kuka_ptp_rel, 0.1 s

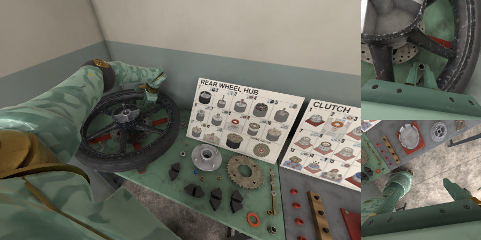R joints 26 133 -19 112 159 -97 34, 314 -476 381, 1 0 -100, 0 -100 0, 110. L joints 93 46 -119 49 -123 93 127, 523 566 82, -19 42 -89, 57 78 25, 16. Torso joints 332. Base. Head 35 45. Camera 135 47 570, 58 41 -71, 57 -82 0

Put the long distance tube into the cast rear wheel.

L: PTP_REL {A1 0.11, A2 -0.75, A3 -1.18, A4 -1.03, A5 -0.22, A6 1.86, A7 -1.89}
L: GRIP(8.1)
